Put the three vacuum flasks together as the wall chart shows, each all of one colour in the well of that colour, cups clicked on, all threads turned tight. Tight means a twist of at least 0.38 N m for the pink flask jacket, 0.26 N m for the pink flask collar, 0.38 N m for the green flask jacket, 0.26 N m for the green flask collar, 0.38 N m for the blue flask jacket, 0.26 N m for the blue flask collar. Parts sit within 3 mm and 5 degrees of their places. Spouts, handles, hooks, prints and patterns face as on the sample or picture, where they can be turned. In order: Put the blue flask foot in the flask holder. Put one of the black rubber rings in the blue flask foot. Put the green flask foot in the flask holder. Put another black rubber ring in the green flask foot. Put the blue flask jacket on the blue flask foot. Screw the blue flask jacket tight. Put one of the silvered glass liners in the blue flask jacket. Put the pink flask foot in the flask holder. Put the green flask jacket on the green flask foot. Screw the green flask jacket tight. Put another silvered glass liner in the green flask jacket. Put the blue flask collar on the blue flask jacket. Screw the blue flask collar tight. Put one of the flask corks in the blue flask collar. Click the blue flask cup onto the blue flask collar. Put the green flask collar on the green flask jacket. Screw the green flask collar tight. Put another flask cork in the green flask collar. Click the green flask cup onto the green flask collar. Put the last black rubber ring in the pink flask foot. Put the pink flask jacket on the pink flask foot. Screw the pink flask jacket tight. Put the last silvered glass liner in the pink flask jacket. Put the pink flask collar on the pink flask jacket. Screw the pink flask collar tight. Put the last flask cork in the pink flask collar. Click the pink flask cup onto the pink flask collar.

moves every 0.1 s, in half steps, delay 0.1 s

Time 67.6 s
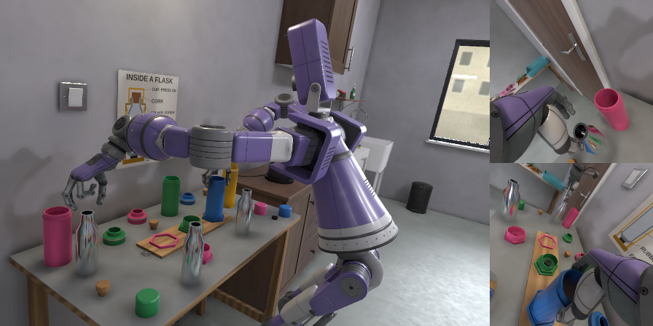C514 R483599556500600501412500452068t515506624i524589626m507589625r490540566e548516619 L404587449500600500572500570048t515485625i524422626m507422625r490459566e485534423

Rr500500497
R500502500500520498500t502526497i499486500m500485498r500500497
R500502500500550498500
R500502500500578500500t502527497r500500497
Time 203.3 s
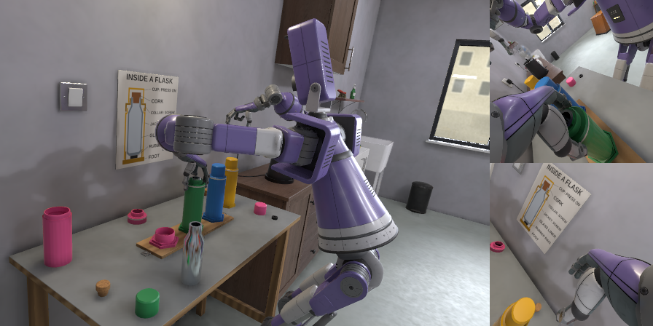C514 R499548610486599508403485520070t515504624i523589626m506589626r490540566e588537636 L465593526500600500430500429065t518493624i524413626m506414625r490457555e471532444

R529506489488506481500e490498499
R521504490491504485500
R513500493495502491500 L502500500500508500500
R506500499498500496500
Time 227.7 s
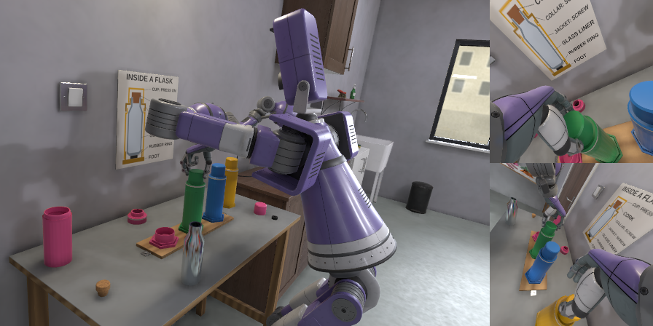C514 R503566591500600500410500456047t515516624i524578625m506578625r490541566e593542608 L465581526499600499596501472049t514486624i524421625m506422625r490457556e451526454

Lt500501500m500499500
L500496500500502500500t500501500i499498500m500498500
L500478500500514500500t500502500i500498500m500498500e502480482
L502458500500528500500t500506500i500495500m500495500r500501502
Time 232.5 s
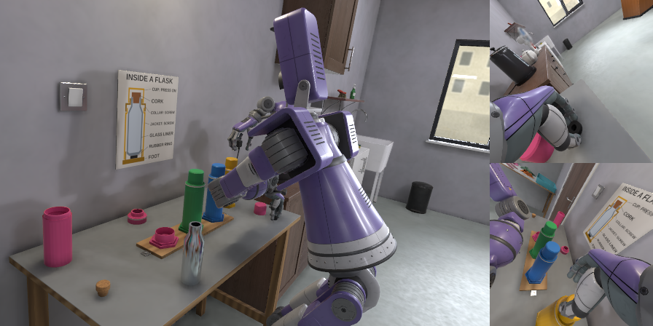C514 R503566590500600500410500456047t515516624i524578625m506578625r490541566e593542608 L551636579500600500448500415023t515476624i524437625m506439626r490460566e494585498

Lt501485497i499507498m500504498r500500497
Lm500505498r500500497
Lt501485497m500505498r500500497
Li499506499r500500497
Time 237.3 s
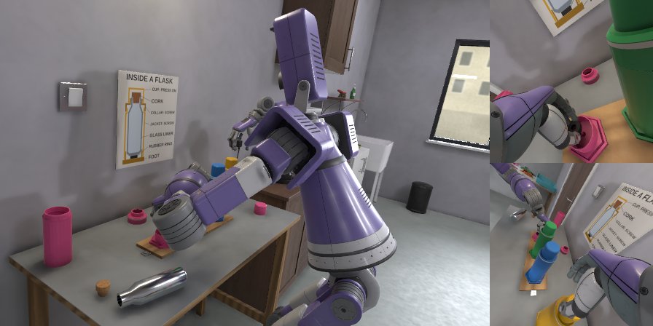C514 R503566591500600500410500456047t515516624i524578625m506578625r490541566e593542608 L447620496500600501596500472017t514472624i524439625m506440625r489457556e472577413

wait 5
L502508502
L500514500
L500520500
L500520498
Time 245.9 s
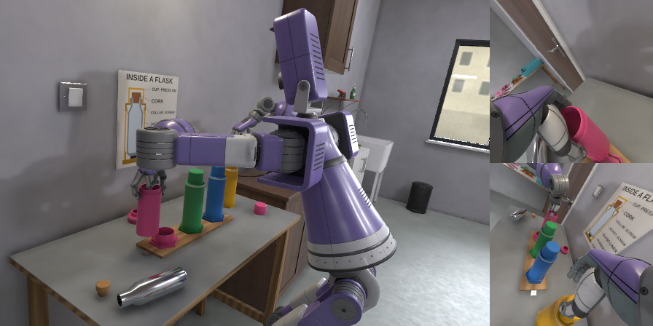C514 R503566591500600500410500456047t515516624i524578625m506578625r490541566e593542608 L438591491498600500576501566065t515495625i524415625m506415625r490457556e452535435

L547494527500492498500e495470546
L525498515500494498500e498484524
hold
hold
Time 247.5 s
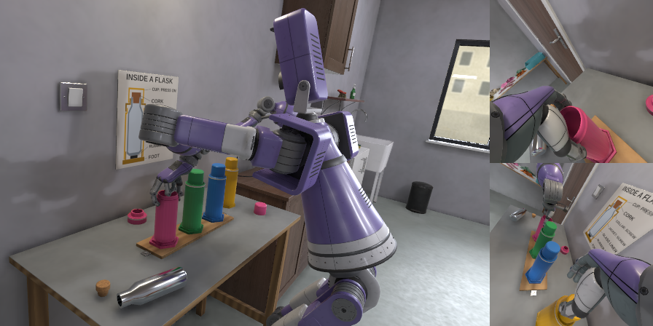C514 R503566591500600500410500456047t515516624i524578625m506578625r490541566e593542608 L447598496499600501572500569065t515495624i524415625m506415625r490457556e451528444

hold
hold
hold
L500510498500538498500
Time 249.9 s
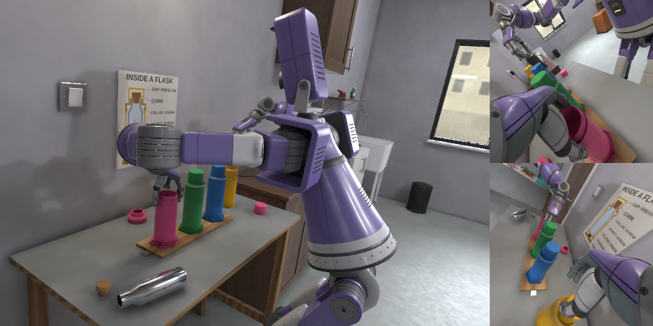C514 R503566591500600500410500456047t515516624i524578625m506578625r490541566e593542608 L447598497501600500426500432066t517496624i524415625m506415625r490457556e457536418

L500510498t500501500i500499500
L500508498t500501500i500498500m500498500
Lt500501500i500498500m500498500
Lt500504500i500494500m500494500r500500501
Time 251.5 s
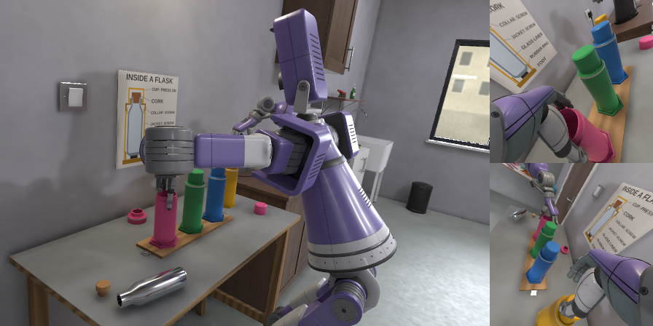C514 R503566591500600500410500456047t515516624i524578625m506578625r490541566e593543608 L447599497501600500545500411080t515501624i524406625m506407625r490459567e466534402

L498508498498410500500r500501499
L498508498500402498500t500498500
L498508498500394498500
L500508498498390500500r500501499
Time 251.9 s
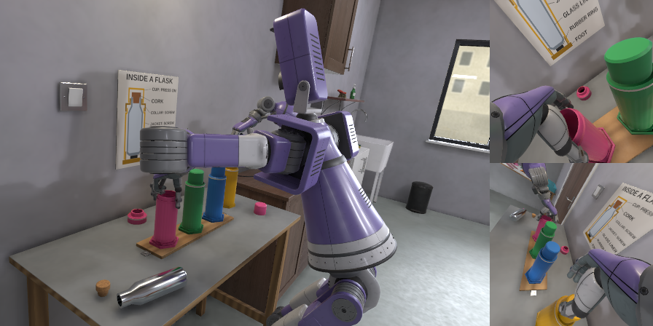C514 R503566590500600500410500456047t515516624i524578625m506578625r490541566e593543608 L447599496501600501592500462080t515501624i524406625m506407625r490460567e460536412

L502508498496386500500e452510616
L504508498498388498500e464508613
L504508498498398498500t500497500e475494602
L504508498496414498500t500498500i500502500m501502500e485472587
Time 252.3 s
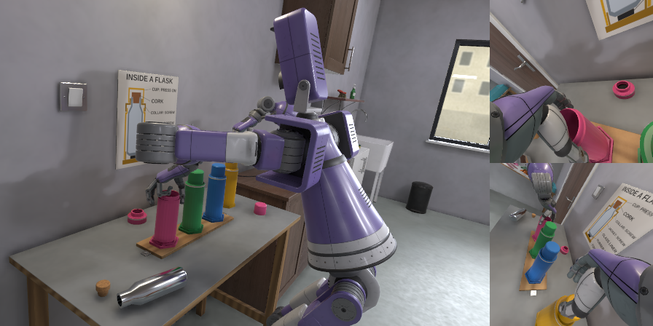C514 R503566591500600500410500456047t515516624i524578625m506578625r490541566e593542608 L447599496500600502592499540080t515501624i524406625m506407625r490460566e452536434

L502508500496436500500t499500500i500505500m501506501e491466563
L502508500498460500500i500505500r500500501e498474542
L502508500498478500500t500498500i500501500m500500501e498486520
Lt500491501i500501501m500501500r500500499e499496512
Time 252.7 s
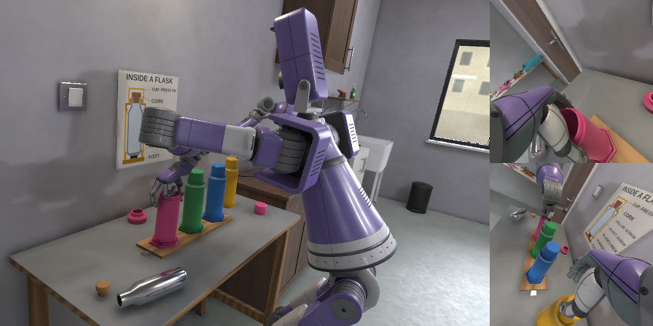C514 R503566590500600500410500456047t515516624i524578625m506578625r490541566e593542608 L447599496500600500573500569076t515502624i524411625m507412626r490460566e451530444

Lt501482501i499505501m500505499r500500497
Lt501474500i499511500m499511498r500500497
Lt500474499i499511500m499510499r500500497
L502506498500502500500t500473497i499511499m500513498r500500497
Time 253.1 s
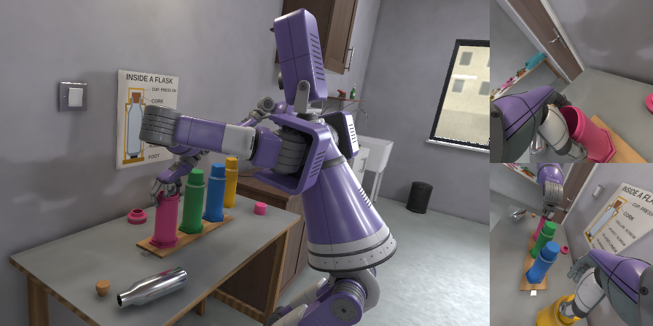C514 R503566591500600500410500456047t515516624i524578625m506578625r490541566e593543608 L447599496500600500572500569066t517495625i523415626m506414625r490459564e451529444

L502506498500532500500i499511499r500500497
L502506500498570500500t499473497r500500497
L502506498498594500500t497473497e511488433
L500506498500606500500t496473497r500500497
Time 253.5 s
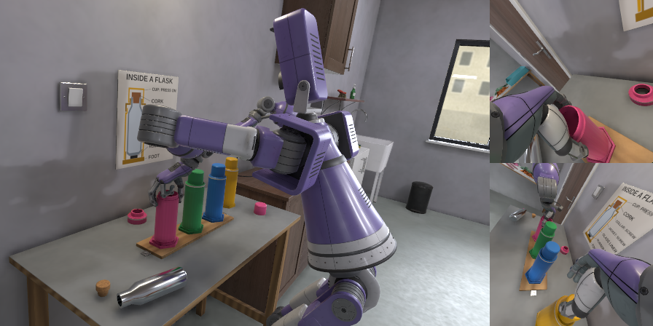C514 R503566591500600500410500456047t515516624i524578625m506578625r490541566e593543608 L447599496500600501594499533065t519495625i523415626m506414625r490458561e452528436

L500506498500614500500e531496393
L502506498500612500500
L502506498500610500500t495473497r500499497
L502506496500608502500e545508410
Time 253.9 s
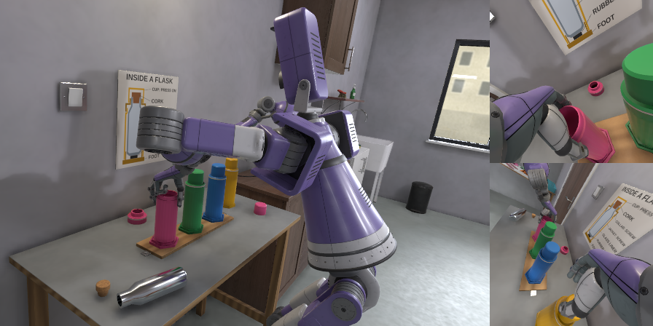C514 R503566591500600500410500456047t515516624i524578625m506578625r490541566e593542608 L447599497501600500589499454065t518495625i523415626m506415625r490457560e460528413

L500506496500598502500
L500506496500586500500
L498508496500576500500
L498508496500572500500
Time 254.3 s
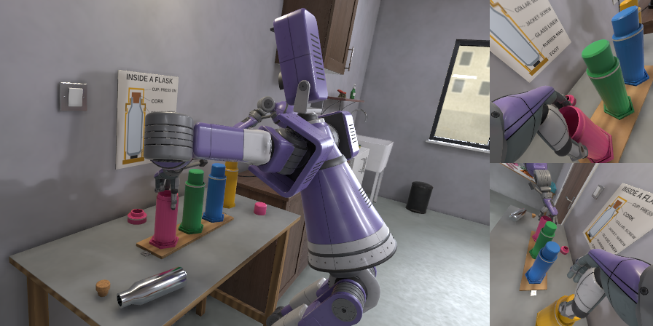C514 R503566591500600500410500456047t515516624i524578625m506578625r490541566e593543608 L447599496500600500542500409065t518495625i523415626m506415625r490456559e465527404

L498506496500568500500t494473497i500510499
Re498500500 L496506498500566500500e493518507
L496508498500570500500e489538513
L498508498500580498500e482542522
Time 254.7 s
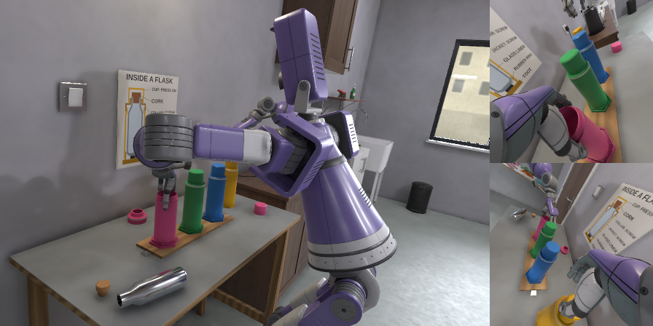C514 R503566591500600500410500456047t515516624i524578625m506578625r490541566e593543608 L447599496500600499493499400065t516495625i524416625m507415625r490456558e464530405

L500506498500590498500
L500506500500594498500
L500506500502596498500t496477498i499508500m500510499
L500506500502566498500t498490500i500503500m500504500r500500499
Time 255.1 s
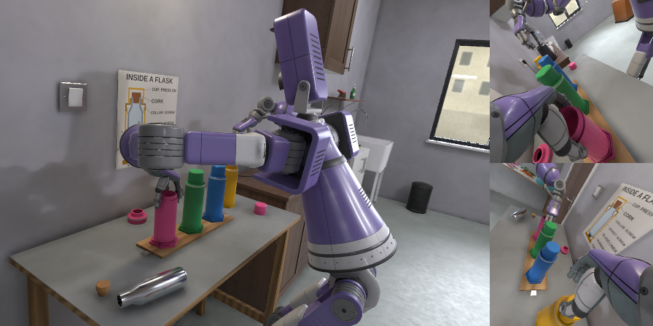C514 R503566591500600500410500456047t515516624i524578625m506578625r490541566e593543608 L447599496500600500433500426065t516495625i524416625m507415625r490456558e458535416

L500504500t500501500i500499500m500499500r500500499
Li500499500m500499500r500500501
Lt499501500i500498500m500498500r500500501
Lt499501500i500498500m500498500
Lt499504500i500495500m500495500
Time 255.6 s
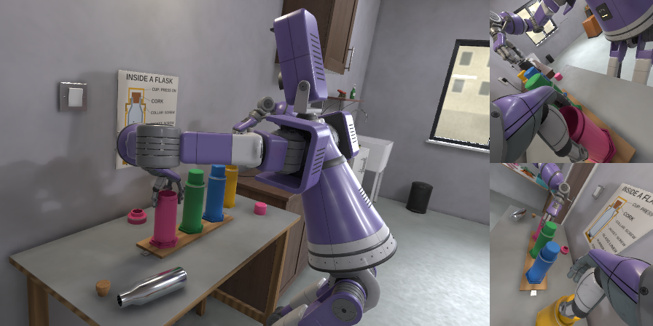C514 R503566591500600500410500456047t515516624i524578625m506578625r490541566e593543608 L447599496500600501425501434070t517498625i524413625m507412625r490456559e457536418

Lt499505500i500493500m500494500r500503503
Lt499502500r500502503
L500502500498476500500r501504506
L500504500498442500500r501503506e520490458
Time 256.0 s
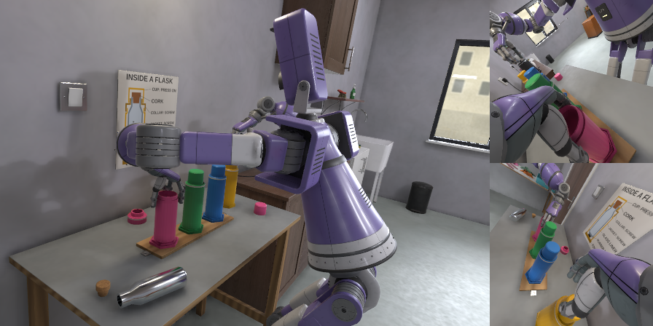C514 R503566591500600500410500456047t515516624i524578625m506578625r490541566e593543608 L447599496500600500430500429080t516501625i524406625m507406625r490458562e457536417

L498504498498420500500r500502507
L498504498498412498500r500501505
L500506498500412498500
L500508496500420498500
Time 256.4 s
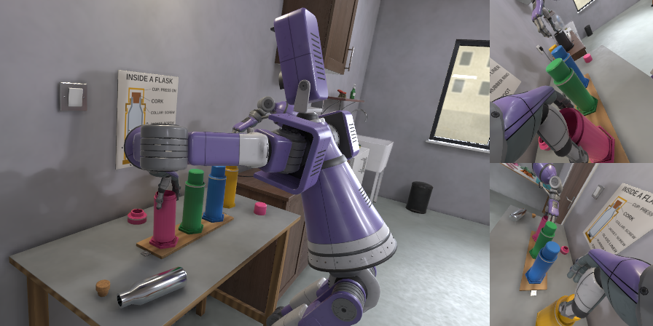C514 R503566591500600500410500456047t515516624i524578625m506578625r490541566e593543608 L447599497500600500485500401080t515501624i524406625m507406625r490460569e464534405

L500508496498426498500r500501501
L500510496498426498500r500501500
L500510498498428498500
L500510496498426498500
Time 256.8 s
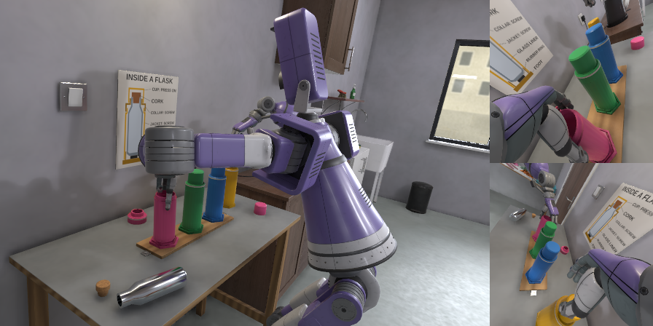C514 R503566591500600500410500456047t515516624i524578625m506578625r490541566e593543608 L447599497500600500538500407080t515501624i524406625m507406625r490461569e466534402

L500510496498420498500r500500499
L500510496498408498500r500500498e472502541
L500510498498398498500r500500498e457498566
L500510498498392498500r500500498e451504589
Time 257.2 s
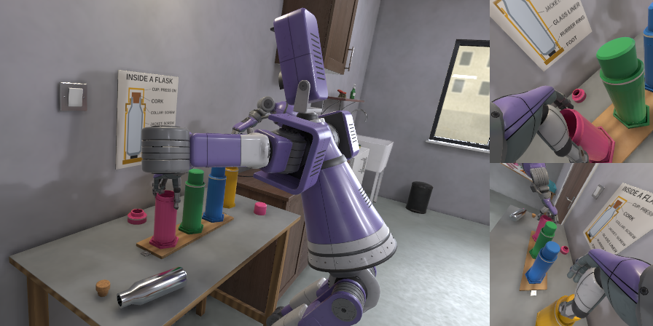C514 R503566590500600500410500456047t515516624i524578625m506578625r490541566e593543608 L447599496500600500586500450080t515501624i524406625m507406625r490460568e461534410

L500510498498390498500r500499498e451508604
L502510496498386498500t499498500r500499498e458512616
L504510498498388500500e466516611
L504512500498400500500e478500596
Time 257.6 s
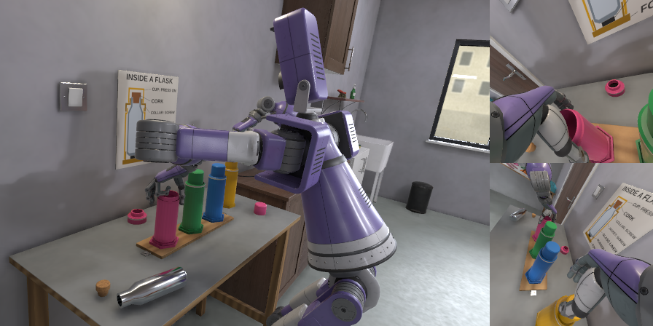C514 R503566591500600500410500456047t515516624i524578625m506578625r490541566e593543608 L446599496500600501596500528080t515501624i524406625m507406625r490459565e453535431

L504512498498416498500t500499500i499503500m500504500e488476581
L504510498498442498500i499505500m500505500r500501501e494470554
L504510498498464498500m500505500e498480536
Li500505500m500504500e500490520
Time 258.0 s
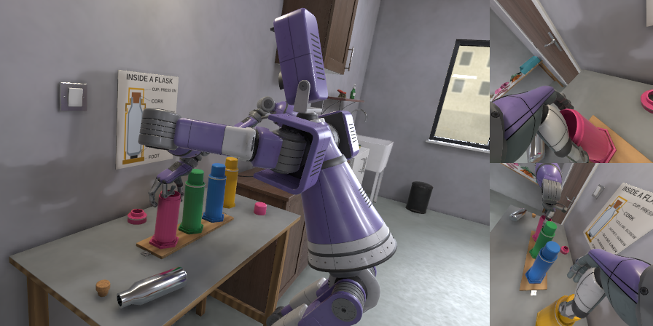C514 R503566590500600500410500456047t515516624i524578625m506578625r490541566e593543608 L447599496500600500574500568076t516502624i523410625m507411625r490459565e451530444

L502510500500496500500t500492501i500502500r500501500
Lt500482501i500505501m499506500r500500498
Lt500472500i499509501m499510499r500500497
Lt500472499i499509500
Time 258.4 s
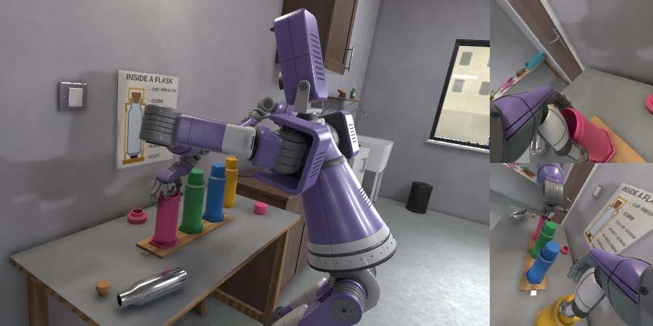C514 R503566591500600500410500456047t515516624i524578625m506578625r490541566e593543608 L447599496500600501572500569066t517496625i523416626m506414625r490458565e451529444

L502510498500508498500t499472497i500510499m500512498r500500497
L502510498498542498500t499473497r500500497
L502510498498578500500t497474497r500500497
L502510498500600500500r500500497e514492425
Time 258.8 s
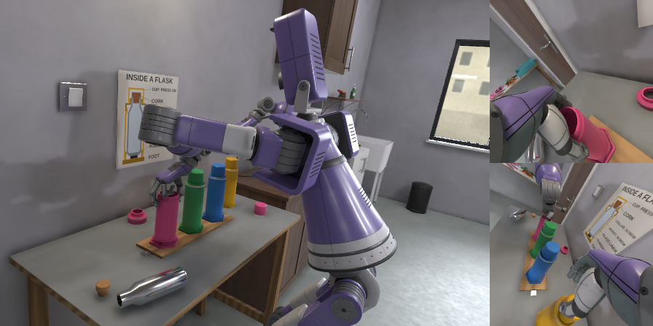C514 R503566591500600500410500456047t515516624i524578625m506578625r490541566e593543608 L447599496501600500589499545065t520496625i524417626m506415625r489457562e452528438

L502510498500610500500t495473497i499508499r500500497e522490404
L504510496500614500500e533502391
L504510496500614500500e542510384
L502510496500612500500t494473497r500499497e547510394
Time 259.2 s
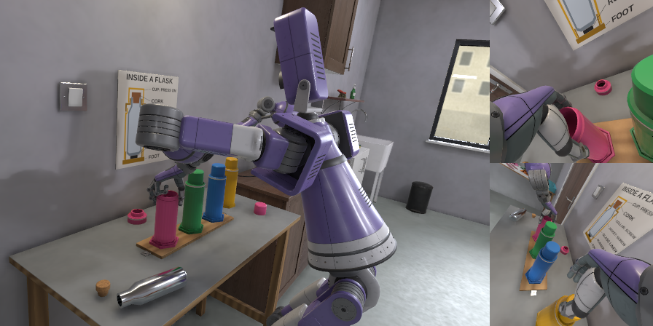C514 R503566591500600500410500456047t515516624i524578625m506578625r490541566e593542608 L447599497501600500594499466065t520496625i523417626m506415625r489456561e458527417

L503510494500606500500e545512414
L501510494502592500500e534506441
Re502500500 L498510496502580500500t493473497e521498468
L498510496500574500500
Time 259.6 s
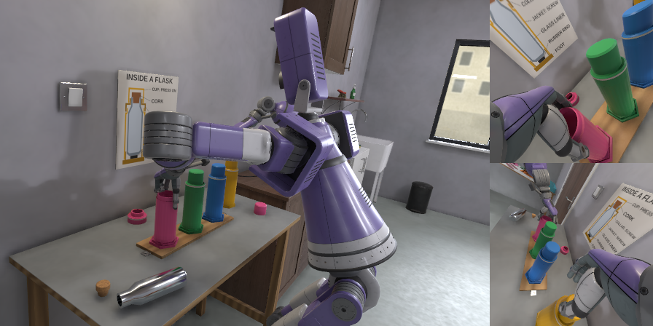C514 R503566591500600500410500456047t515516624i524578625m506578625r490541566e593542608 L447599497500600500550500414065t519496624i523417626m506416625r489454560e465527404

L496510496500570500500
L494510495500566500500e496508502
Re500504500 L494510495500566500500e493528505
L496510498500570498500t493473497e489542511
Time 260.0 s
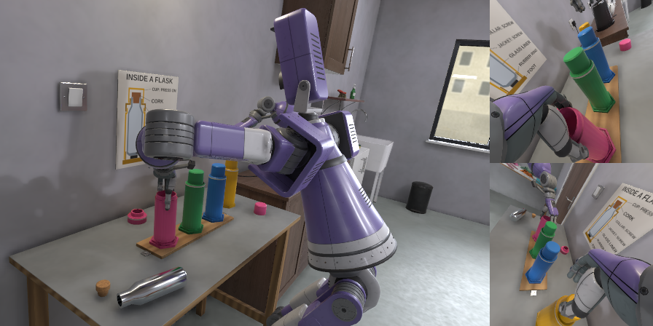C514 R503566591500600500410500456047t515516624i524578625m506578625r490541566e593543608 L447599496500600499503499400065t518496624i523417625m506416625r489454560e465528405

L496510498500580498500e479540528
L498510498502590498500
L500510498502598498500
L500510500500592498500t494479499i500506500m500508499r500501499
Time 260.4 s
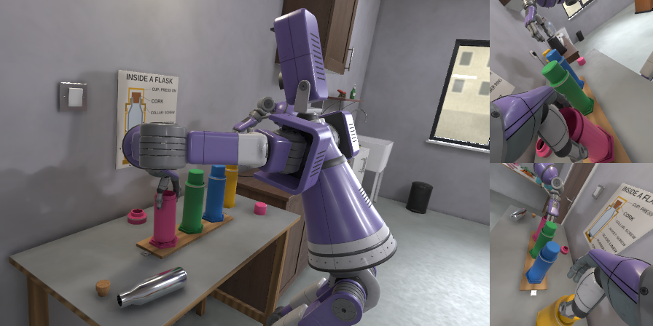C514 R503566590500600500410500456047t515516624i524578625m506578625r490541566e593543608 L447599496500600500444500417065t517496624i523417625m506415625r489454560e459534413

L500508500500558498500t498493500i500502500m500503500
Lt501500500i500499500m500499500r500500501
L498506500500506498500t500501500i500498500r500499500
Lt500501500i500498500m500498500
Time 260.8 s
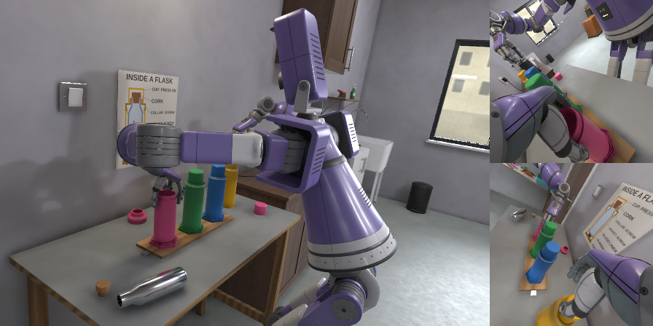C514 R503566590500600500410500456047t515516624i524578625m506578625r490541566e592543608 L447599496500600501425500434068t519498624i524416626m506414625r489454560e457536418

Lt499502500i500498500m500498500
L500506500t499505500i500493500m500493500r500501501
Lt498505500i500491500m500493500r500504503
L500504500500492500500t498501500r500503503
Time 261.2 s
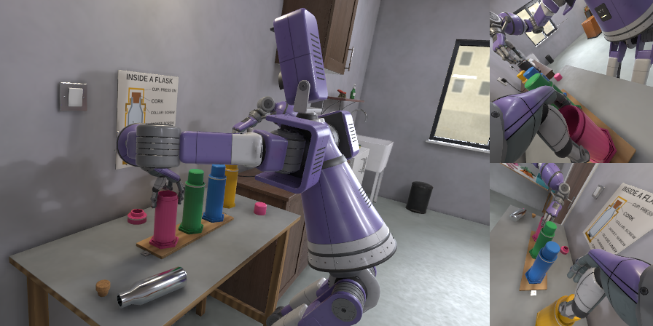C514 R503566591500600500410500456047t515516624i524578625m506578625r490541566e593543608 L447600496500600501425501434079t518503624i524409626m506408625r489455561e457536418

L500504500498462500500t498498500r501505506e513492471
Re502492500 L500504498498432500500r501503504
L498504496498416500500r501502504
L498508496498410498500t499499500r500502504
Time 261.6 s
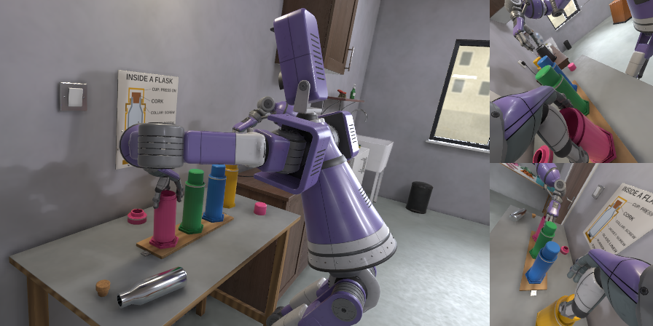C514 R503566591500600500410500456047t515516624i524578625m506578625r490541566e593542608 L447599496499600500459500409080t516501624i524406626m506406625r490459566e461534410

L500510496500412498500r500503504
L500510496500422498500e521490470
L502510496498426498500e514494481
L502510496498428498500r500501501e509516489
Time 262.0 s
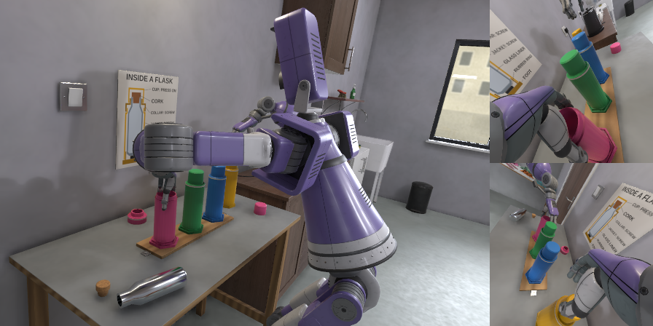C514 R503566591500600500410500456047t515516624i524578625m506578625r490541566e593542608 L447599496499600500518501402080t515501624i524406626m506406625r490462569e466532402

L500512496498424496500
L500512496498420496500
L500512496498412498500r500501500
L500512496498400498500r500500499
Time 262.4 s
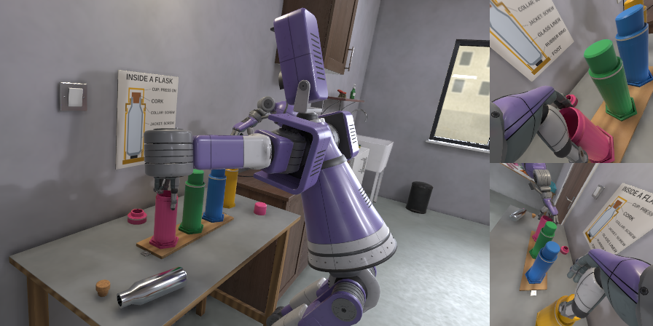C514 R503566590500600500410500456047t515516624i524578625m506578625r490541566e593542608 L447599496500600500570500428080t515501624i524406626m506406625r490462569e464535404

L500512498500394498500e454508580
L502512498500388498500r501500499e449508603
L502512498498388498500r501499498e454514614
L504512498498388498500e462518611
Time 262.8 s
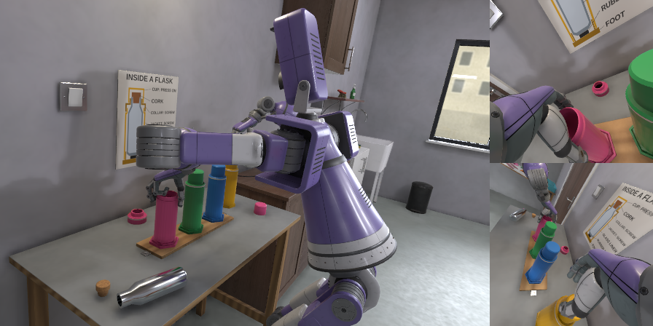C514 R503566590500600500410500456047t515516624i524578625m506578625r490541566e593542608 L446599496500600501600500500080t515501624i524406626m506406625r491461567e455537423

L506512499498396498500r500499498e473502602
L506510499498408498500t500498500m500501500e483474587
L504510500498432498500t500494500i500504500m500505500r499500500e491464565
L502510500498456498500t500494500e496472540
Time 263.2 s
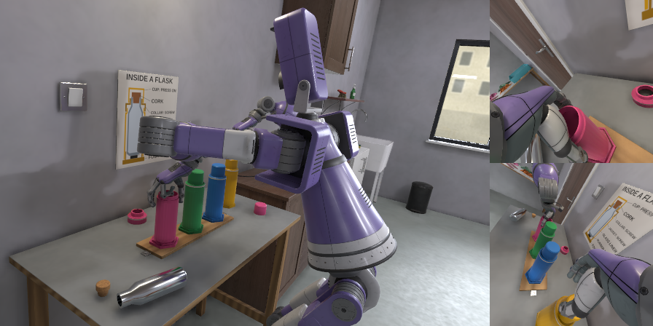C514 R503566590500600500410500456047t515516624i524578625m506578625r490541566e593542608 L447599496500600500579500562077t515499624i524407626m506408625r490459565e451532441

L502510500500478498500t500498500i500504500m500505500r500500501e500486524
L502510500500492500500i500504500m500503500
L502510502500498500500t500493501i500501500
Lt500484500i500504500m500505499r500500498
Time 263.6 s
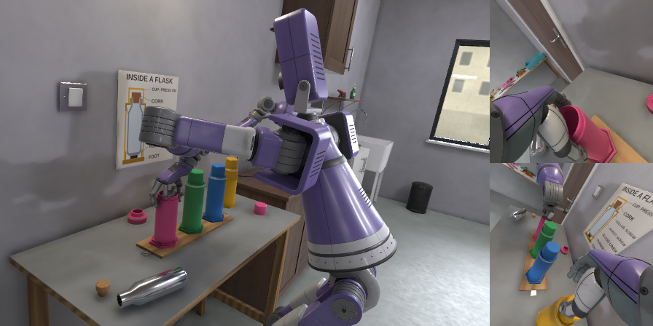C514 R503566590500600500410500456047t515516624i524578625m506578625r490541566e593542608 L447599496500600500572500569070t515497624i524412626m506412625r490459565e451530444

Lt501475499i499508500m500509499r500500497
L502510500t501472497i499511500m500511498
L502510500500526500500t501470497i499511500m500513499r500500497
L502510500500564500500t500470496
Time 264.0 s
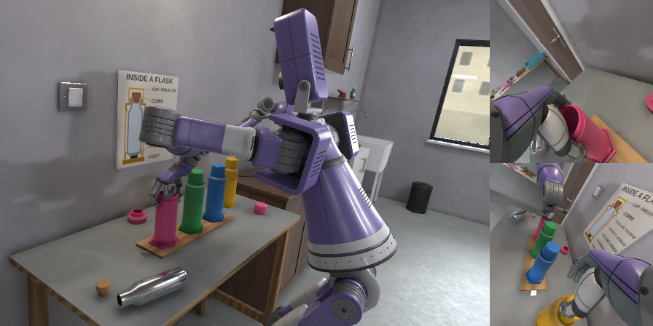C514 R503566591500600500410500456047t515516624i524578625m506578625r490541566e593542608 L447599496500600500577500564065t518494625i523414626m506414625r490458563e451530443

L500510500500592500500t498471496r500500497e509490431
L500510500500606500500i500511499r500500497e517488411
L502510500500612500500t497471496m500512498e527494394
L502510500500614500500e538502385
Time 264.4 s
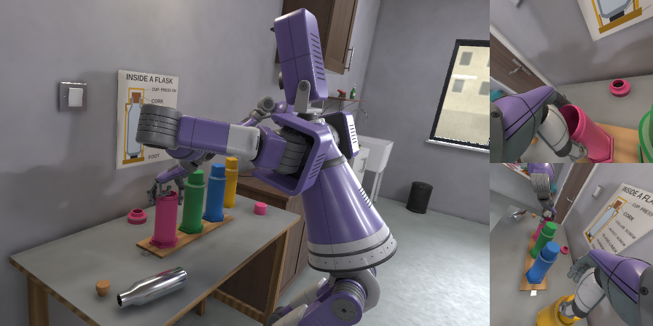C514 R503566590500600500410500456047t515516624i524578625m506578625r490541566e593542608 L447599496500600501600500497065t518494624i523414625m506414625r490457561e455527425

L502510498498614500500r500499498
L502510498500608500500
L502510498500600500500
L502510496500586500500t496471496r499500498e526498458
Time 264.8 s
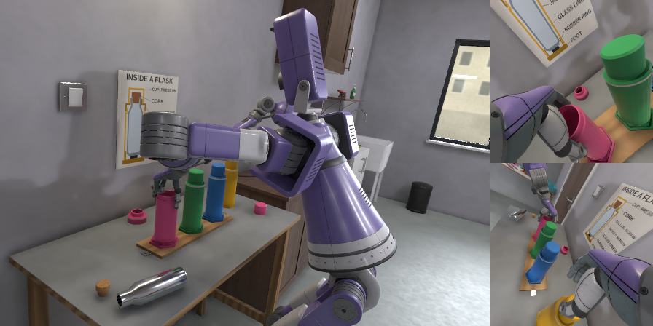C514 R503566590500600500410500456047t515516624i524578625m506578625r490541566e593542608 L447599496501600500567500426065t517494624i524414625m506414625r490455560e464529406

L500510496500576500500e512488481
Re502498500 L500510498500572500500e505490494
L500510498500566500500e498504502
L498510498500564500500e495518506
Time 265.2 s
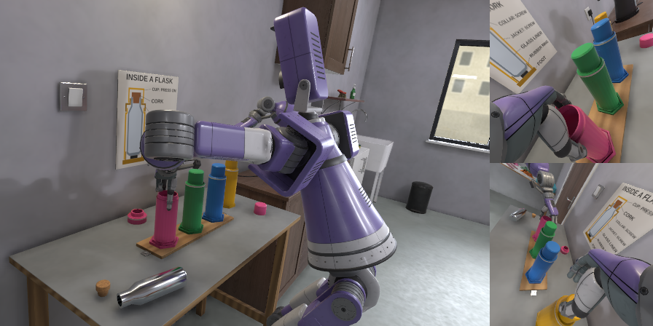C514 R503566591500600500410500456047t515516624i524578625m506578625r490541566e593542608 L447599496500600500521500402065t516494624i524414625m506414625r489455559e465527404

Re500504500 L498510498500566500500e489530511
L500510498500576500500e484540520
L500510498500586498500e476534534
L500510498500592498500e468522553
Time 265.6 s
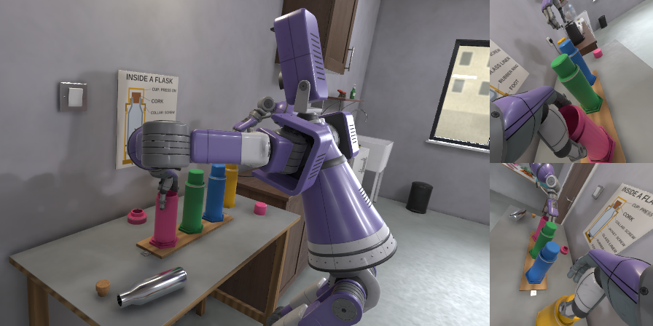C514 R503566590500600500410500456047t515516624i524578625m506578625r490541566e593542608 L447600496500600500468500405065t516494624i524414625m506414625r489455559e462534408

L500510500500594498500e465514565
L500510500500574498500e472510557
L500508500500538498500
Lt496471496m501512498
